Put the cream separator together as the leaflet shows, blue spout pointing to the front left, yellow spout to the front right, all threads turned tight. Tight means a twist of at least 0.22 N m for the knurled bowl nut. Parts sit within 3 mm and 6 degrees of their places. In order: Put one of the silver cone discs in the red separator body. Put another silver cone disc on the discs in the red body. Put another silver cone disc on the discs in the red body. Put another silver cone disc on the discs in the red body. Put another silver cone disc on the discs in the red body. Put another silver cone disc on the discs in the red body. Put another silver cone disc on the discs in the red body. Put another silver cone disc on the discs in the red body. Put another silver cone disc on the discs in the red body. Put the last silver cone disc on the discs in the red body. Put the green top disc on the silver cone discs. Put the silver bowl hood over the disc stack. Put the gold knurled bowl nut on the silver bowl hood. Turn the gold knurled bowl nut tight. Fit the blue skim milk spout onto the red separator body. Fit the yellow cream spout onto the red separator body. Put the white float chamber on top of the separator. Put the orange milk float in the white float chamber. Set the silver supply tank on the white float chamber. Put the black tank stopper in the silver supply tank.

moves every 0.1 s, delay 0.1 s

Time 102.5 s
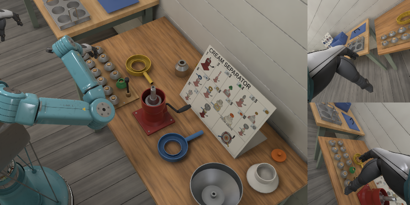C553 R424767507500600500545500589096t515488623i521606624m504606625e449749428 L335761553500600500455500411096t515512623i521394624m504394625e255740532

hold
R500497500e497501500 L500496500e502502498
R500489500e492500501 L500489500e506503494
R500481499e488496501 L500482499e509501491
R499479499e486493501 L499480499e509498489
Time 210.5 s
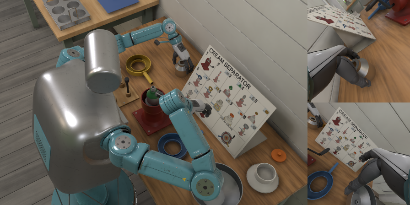C553 R534766434500600500586500551096t515488623i521606624m504606625e541756366 L532822553501600499429502571077t515499625i521408625m504407626e449788557

Lt500492500i500501500m500507500
Li500502500m500501499
Lt500493500i500505500m500500499
Lt500489500i500509500m500503500
L499494498
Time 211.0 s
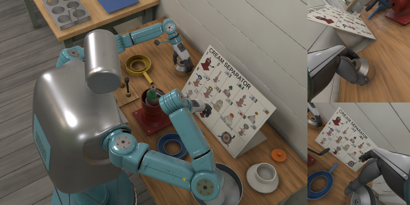C553 R534766434500600500586500551096t515488623i521606624m504606625e541756366 L532822553501600499429502571063t515492625i521414625m504413625e449788557

L498484496t501487500i500510500m501506500
L495473489t501487499
L489466479
L485463470m500505499
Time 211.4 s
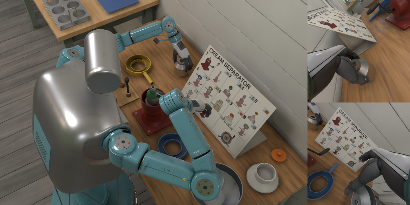C553 R534766434500600500586500551096t515488623i521606624m504606625e541756366 L530812549502600499429502571062t515492625i522415626m504414626e448786559

L482464464
L481466460
L480466460
L480465460
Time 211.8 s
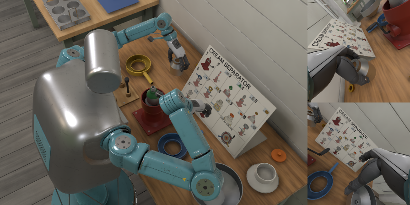C553 R534766434500600500586500551096t515488623i521606624m504606625e541756366 L523799535502600500429501571062t515492625i522415626m504414625e445785561

L480465460
L480466460
L480465461
L481465461
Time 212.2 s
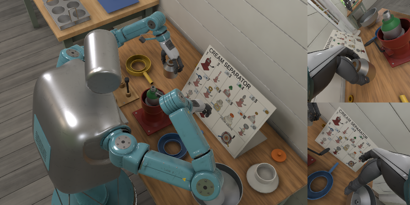C553 R534766434500600500586500551096t515488623i521606624m504606625e541756366 L514785518502600500429502571062t515492625i522415626m504414625e449781560

L481466460
L480466460
L480466460e517468496
L480470460e516466495
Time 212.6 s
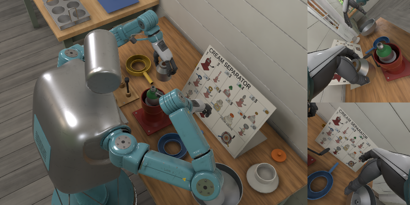C553 R534766434500600500586500551096t515488623i521606624m504606625e541756366 L505768499502600500429501571062t515492625i522415626m504414625e457770558

L479476459e517473490
L481485462499501500500
L485493470
L491499482
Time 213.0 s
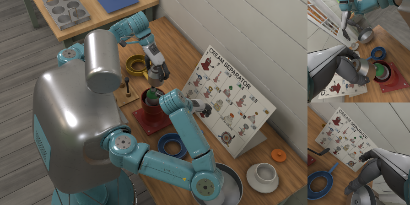C553 R534766434500600500586500551096t515488623i521606624m504606625e541756366 L498761485502600499430502571062t515492625i522415626m504414625e464762553

R500500500
hold
L500499500
hold
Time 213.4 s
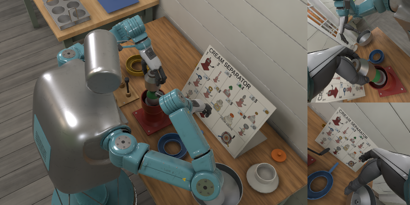C553 R534766434500600500586500551096t515488623i521606624m504606625e541756366 L496761482502600499430502571062t515492625i522415626m504414625e465761552

L500505500
L500515500
L500522500
L500524500500500499500
L500524500
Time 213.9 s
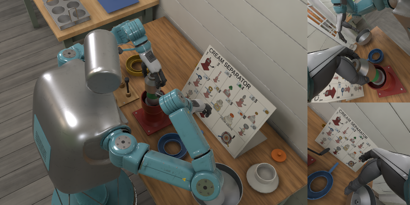C553 R534766434500600500586500551096t515488623i521606624m504606625e541756366 L496768482502600499430502571062t515492625i522415626m504414625e463767554

L500523500
L500522500
L500521500
L500521500
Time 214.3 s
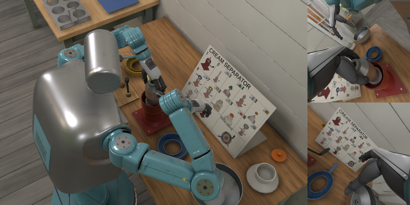C553 R534766434500600500586500551096t515488623i521606624m504606625e541756366 L496778482503600499430503571062t515492625i522415626m504414625e460774555

L500521500t502487499i499509499
L500518500
L500514500
L500508500
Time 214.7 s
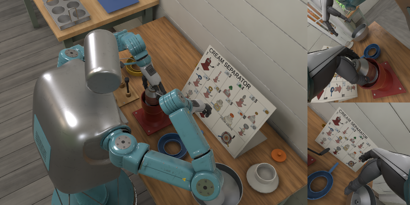C553 R534766434500600500586500551096t515488623i521606624m504606625e541756366 L496786482503600499430503571062t516492624i521416625m504415625e457780555

hold
L500500500
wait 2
L500500500t500493500i500504500m500502500
Lt500499500i500501500m500501500
Lt500501500i500499500m500499500
Lt500501500i500498500m500498500
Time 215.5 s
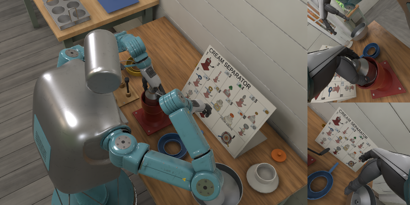C553 R534766434500600500586500551096t515488623i521606624m504606625e541756366 L496788482503600499430503571064t516493624i521415625m504414625e456781555

Lt500502500i500498500m500497500
Lt500503500i500497500m500497500
Lt500507500i500492500m500493500
Lt499506500i500493500
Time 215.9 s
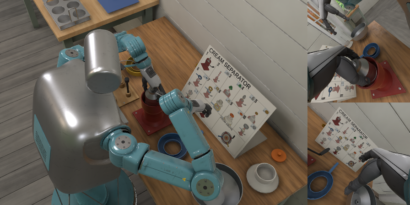C553 R534766434500600500586500551096t515488623i521606624m504606625e541756366 L496788482503600499430503571070t516496624i521411625m504411625e456780555

hold
Lt499501500
L500494500
L500483500
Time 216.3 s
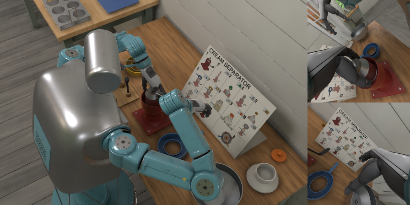C553 R534766434500600500586500551096t515488623i521606624m504606625e541756366 L496787482502600499430503571081t516501624i521406625m504406625e457780555

L504474505500497500500
L510471513500493501500
L518475524500489501500
L526483535501486501500
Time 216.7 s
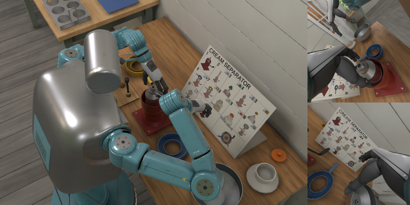C553 R534766433500600500586500551096t515488623i521606624m504606625e541756366 L500776487502600499424502565081t515501624i521406625m504406625e459772556

L532490542501485501500
L534491545500486500500
L534492545500488500500
L534492545501490500500
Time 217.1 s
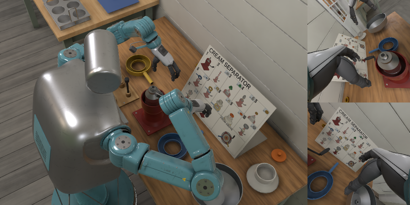C553 R534766434500600500586500551096t515488623i521606624m504606625e541756366 L512772503501600499413501550081t515501624i521406625m504406625e455768560

L534492545501491500500
L534492545500492499500
L534492546500493499500
L534492545501494500500
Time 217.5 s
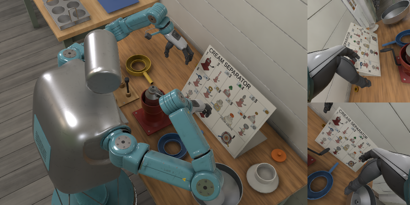C553 R534766434500600500586500551096t515488623i521606624m504606625e541756366 L528768525500600499407501537081t515501624i521406625m504406625e456764560

L534493545501495500500
L534494544501496499500
L532504542501496499500
L528521536501496499500
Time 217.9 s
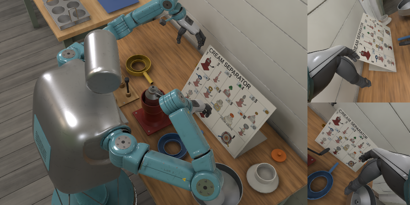C553 R534766434500600500586500551096t515488623i521606624m504606625e541756366 L540766541500600499405500532081t515501624i521406625m504406625e461758556

L522538528
L516549521501498500500
L512554515
L511555513
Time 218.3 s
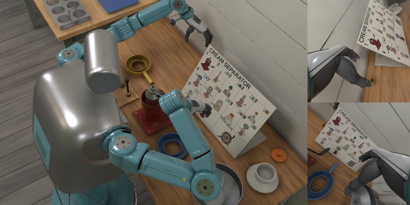C553 R534766434500600500586500551096t515488623i521606624m504606625e541756366 L549782553499600499404499528081t515501624i521406625m504406625e463765554

L510555512500499499500
L509555512
L509554512
L509552512501499500500
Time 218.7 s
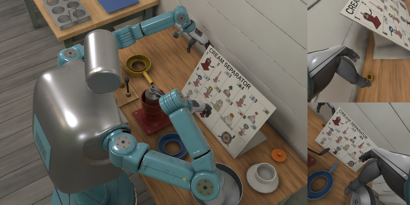C553 R534766434500600500586500551096t515488623i521606624m504606625e541756366 L553806558500600499404500528081t515501624i521406625m504406625e463774551

L508545510
L506534507
L504520505
L502508503
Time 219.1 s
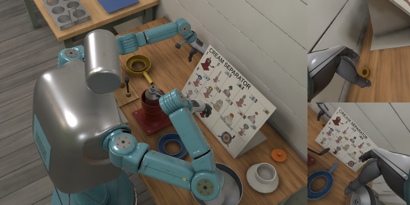C553 R534766433500600500586500551096t515488623i521606624m504606625e541756366 L556823562499600500404499527081t515501624i521406625m504406625e467776546

hold
hold
L500503500t500498500i500504500m500503500
L500506501500499500500t500492500i500509500m500508500
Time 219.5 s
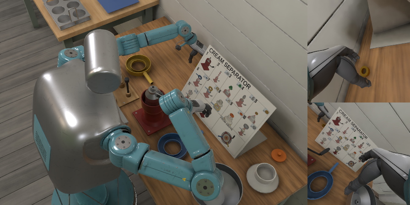C553 R534766434500600500586500551096t515488623i521606624m504606625e541756366 L556824562500600500404500527079t515501624i521407625m504406625e468776546

L500507501t500488500i500513500m500512500
L500507501t500489500i500506500m500511500
L501507501t500496500i500505500m500505500
L501507501500500499500t500497500i500504500m500503500
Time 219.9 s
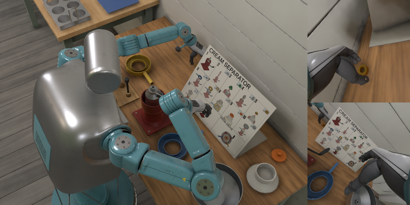C553 R534766434500600500586500551096t515488623i521606624m504606625e541756366 L556828563500600500403500526056t516489625i521418625m504419625e468777545

L500507500t500501500i500501500m500501500
L499508500t500493500i500505500m500503500
L500505500t500499500i500501500m500501500
Lt500495500i500504500m500502500
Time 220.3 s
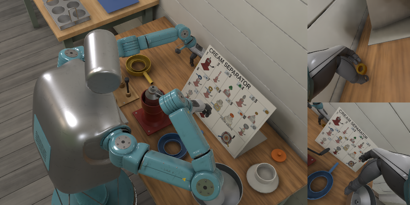C553 R534766434500600500586500551096t515488623i521606624m504606625e541756366 L556830563500600500403500526050t516486625i521422625m504421625e468778544

Lt499500500i500499500m500499500
hold
Lt500498500i500503500m500503500
Lt500492500i500509500m500509500
Lt500488500i500512500m500512500
Lt500488500i500507500m500511500
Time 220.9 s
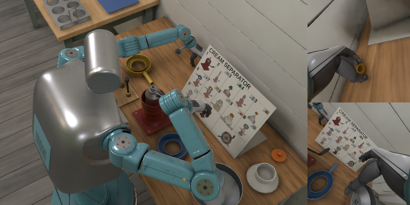C553 R534766434500600500586500551096t515488623i521606624m504606625e541756366 L556830563501600500403500526038t515480625i521428625m504427625e468778544

Lt500501500i500505500m500502500
Lt500496499i500503499m500501499
Lt501490497i499505498m500503498
Lt501484496i499507498m500504498
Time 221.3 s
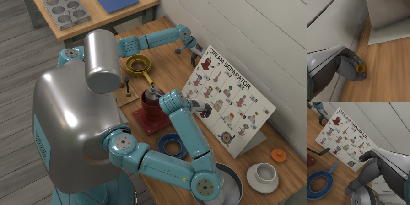C553 R534766434500600500586500551096t515488623i521606624m504606625e541756366 L556830563500600500403500526031t515477624i521432625m504430625e468778544

L500498500
L499489498500499500500i500509498m501505498
L497479495500497500500e487502516
L491474488500493500500m501506499
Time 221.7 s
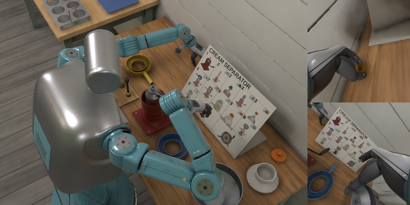C553 R534766434500600500586500551096t515488623i521606624m504606625e541756366 L556826562500600500403500524031t515476624i521432625m504430625e466778547

L486474482500490500500
L482474476499487500500
L479473470499484500500
L476472466499482500500
